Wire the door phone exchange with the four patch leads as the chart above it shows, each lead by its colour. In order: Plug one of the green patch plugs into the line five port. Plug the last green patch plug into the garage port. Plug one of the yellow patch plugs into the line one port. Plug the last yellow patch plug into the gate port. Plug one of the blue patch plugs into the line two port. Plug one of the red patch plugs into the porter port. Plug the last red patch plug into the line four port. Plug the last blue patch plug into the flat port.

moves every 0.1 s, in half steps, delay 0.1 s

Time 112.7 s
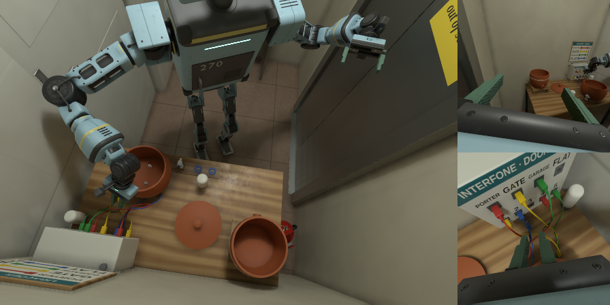C567 R419730289457582462421486559020e388669362 L635653399459506409411520541110e626706493

R594526511514536508500
R587542514518536509500
R579558518521536508500
R564572523521532508500
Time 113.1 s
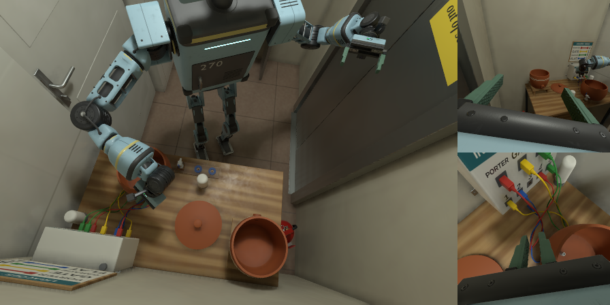C567 R436737291446582483438475574020e411679348 L635653399459506409411519541110e626706493

R551576524519530507500
R537564521515524506500
R525544514511516504500
R512522507506508502500
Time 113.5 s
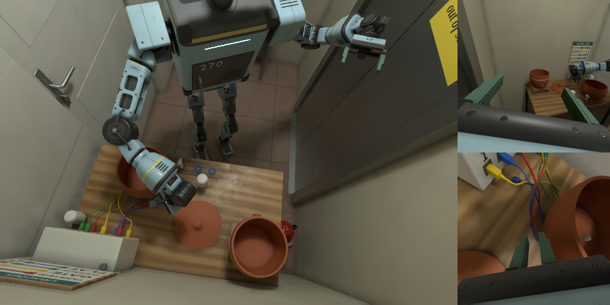C567 R447753296440580506457461582020e427687345 L635653399459506409411519541110e626706493

hold
hold
R489514502500500500497
R479530505
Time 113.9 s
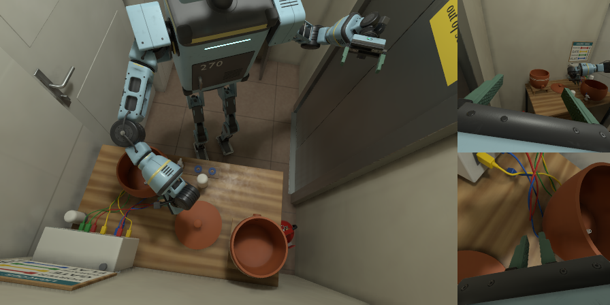C567 R447754296440580508458461582019e428688345 L635653399459506409411520541110e626706493

R474536507
R474534505
R477530504
R481526504
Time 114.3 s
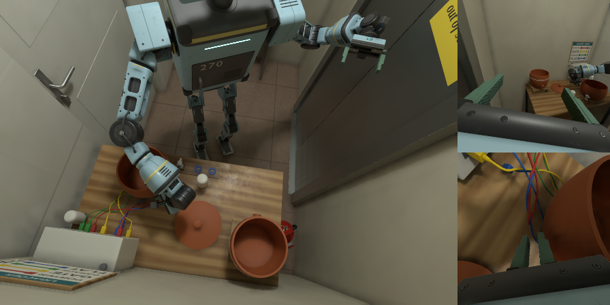C567 R442761297440580508458461582017e426691347 L635653399459506409411520541110e626706493

R489514502
hold
hold
R502500501
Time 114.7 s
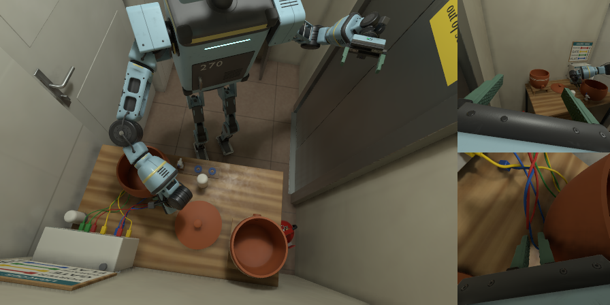C567 R440764298440580508458461582017e425692347 L635653399459506409411520541110e626706493

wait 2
R501502498500500500497
R499504497
R498502499500500500497
R504502500
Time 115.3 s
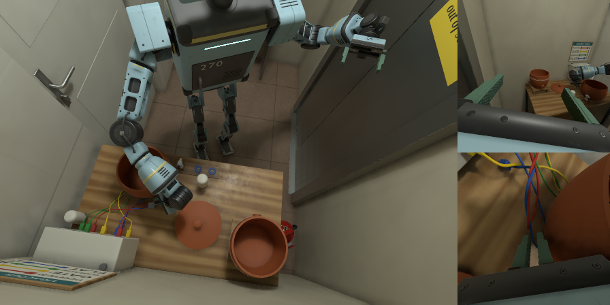C567 R440764297440580508458461582011e426692347 L635653399459506409411519541110e626706493

R526502495500500500497
R550506492498500499500
R564508490495502496497
R568508492492504493500
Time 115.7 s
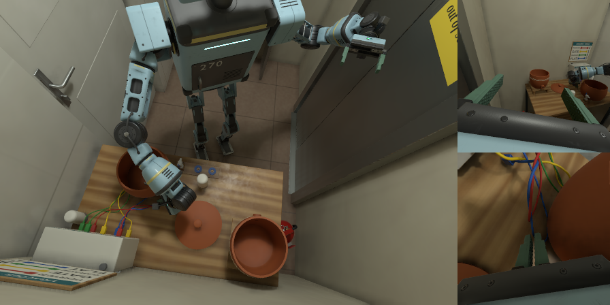C567 R447765296440580507458462582000e434693346 L635653399459506409411520541110e626706493

R569508493490504492500
R567510494490504492500
R560508495492504493500
R549506495494502493500
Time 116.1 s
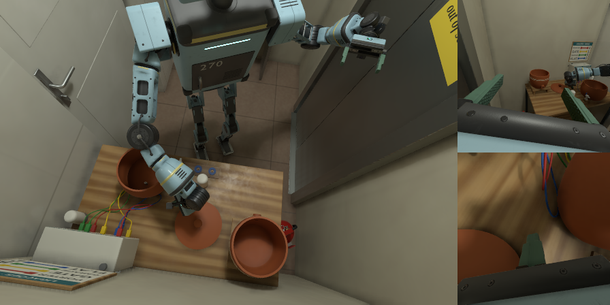C567 R462767295445584503459470586000e443695346 L635653399459506409411520541110e626706493

R529504496
hold
hold
hold
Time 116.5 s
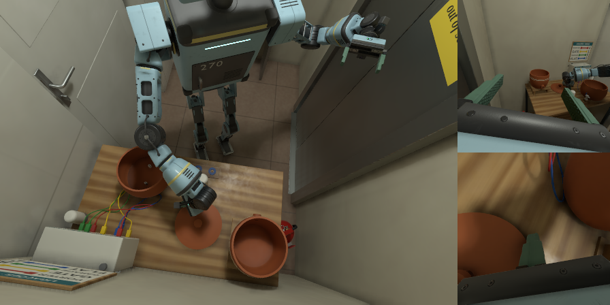C567 R467768294447585502459472587000e446695346 L635653399459506409411520541110e626706493

R471492504503498503517
R441484507506496507500
R417480510510496508500
R409480512512496509500
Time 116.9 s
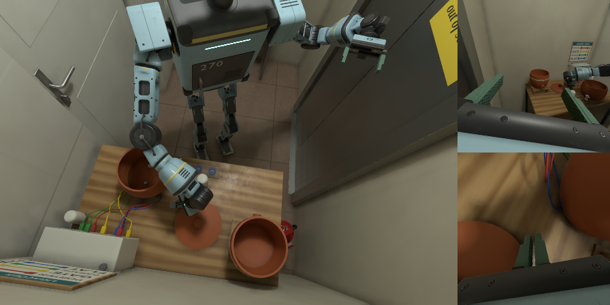C567 R456765296444583504458467585017e437693346 L635653399459506409411520541110e626706493

R419492509510496508500
R439510508507498505500
R456524509
R469528507
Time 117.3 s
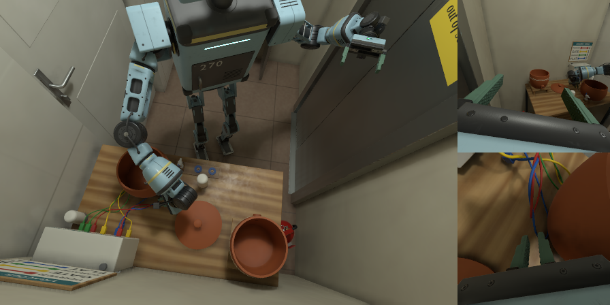C567 R442765297441580507458461582017e427693347 L635653399459506409411519541110e626706493

R484518502
R496506500
hold
R502500501499500502497
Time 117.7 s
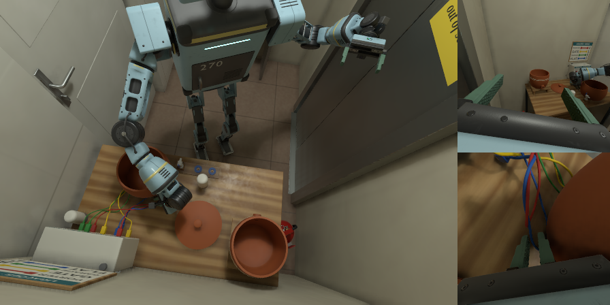C567 R439769298441580508458461582017e427694348 L635653399459506409411520541110e626706493

hold
R500500500500500500497
hold
R500500500500500500497
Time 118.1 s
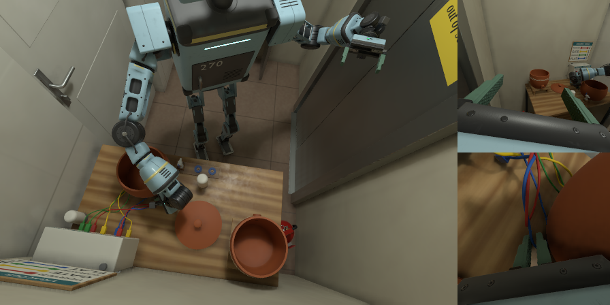C567 R439769298440580507458461582011e427694348 L635653399459506409411520541110e626706493

hold
R500500500500500500497
hold
hold
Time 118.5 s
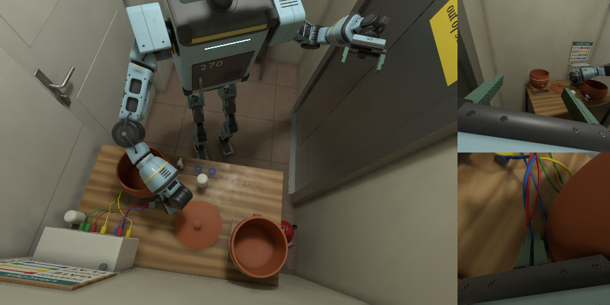C567 R439769298440580507458461582003e427694348 L635653399459506409411520541110e626706493

hold
R524498494
R547496490500498500507
R558496488499494497500
R558498488496490494507
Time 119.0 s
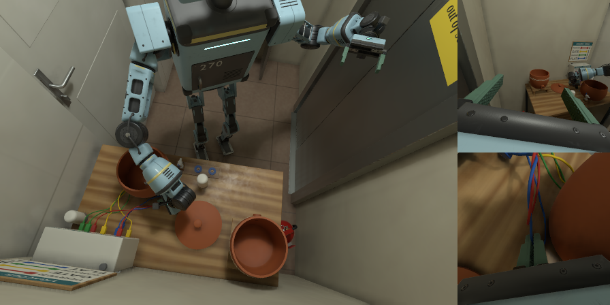C567 R446768297440580507457461582004e433694347 L635653399459506409411520541110e626706493

R560498489495488492500
R560500489495486492500
R556500489494486493500
R546500492496488494500
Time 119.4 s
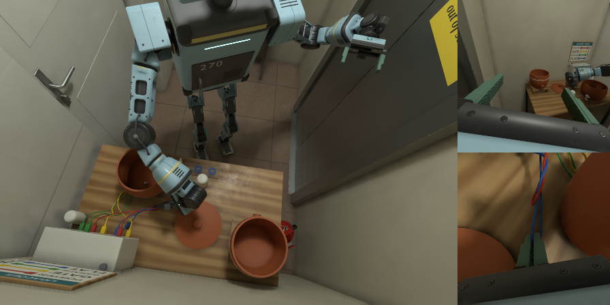C567 R460768294445583497447467578004e439694346 L635653399459506409411520541110e626706493

R527500496
R513500501499498497500
hold
hold
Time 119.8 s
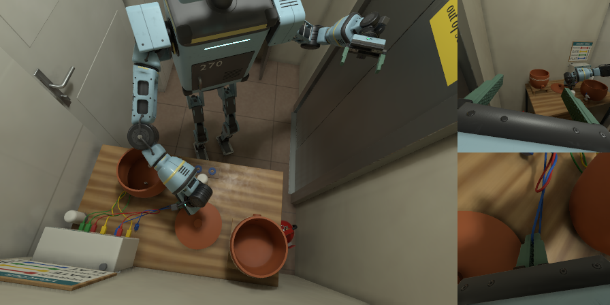C567 R462768293445584494444469577004e440694346 L635653399459506409411520541110e626706493

R500500500
R493500497501500498513
R494498498
R498498499501500498500
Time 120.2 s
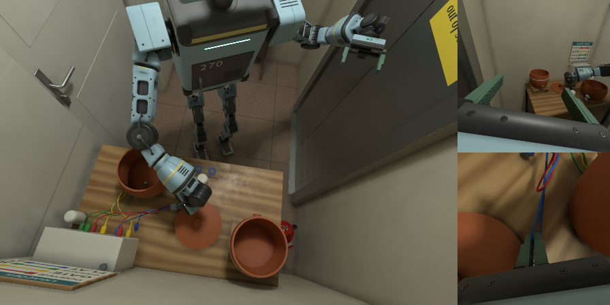C567 R461768293446584494444469577016e439694346 L635653399459506409411519541110e626706493

R498500499
R500498500
R510482502
R516466502500502500500
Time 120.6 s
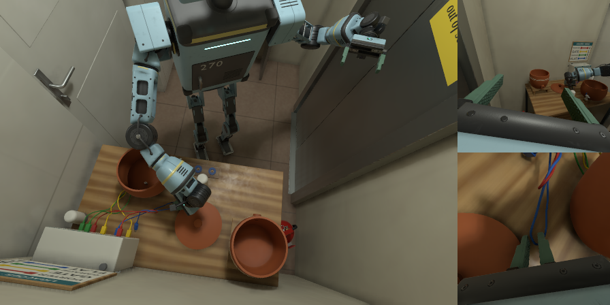C567 R461767293446584494443469576017e439693345 L635653399459506409411519541110e626706493

R507458498498508499500
R489460496497516497500
R471464491495522496500
R459468488494524498500
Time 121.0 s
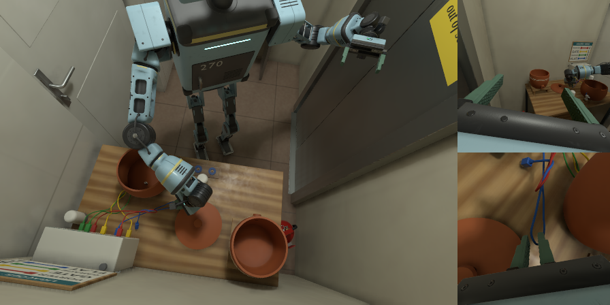C567 R461758292447585497449472581017e435690344 L635653399459506409411520541110e626706493

R463476490494522498500
R471482493496516499500
R484490496498508499500
hold
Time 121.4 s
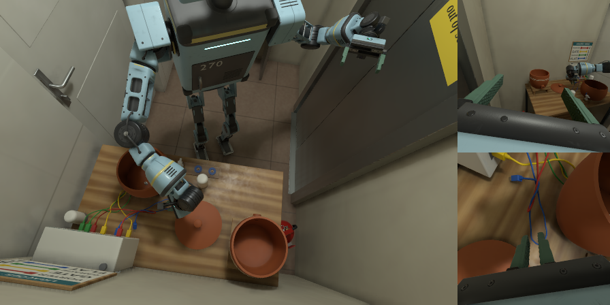C567 R454753290448586501461476589017e431688344 L635653399459506409411520541110e626706493

R500500500
hold
R498504499498500499500
R491518496491504496500
R481534495483506493500
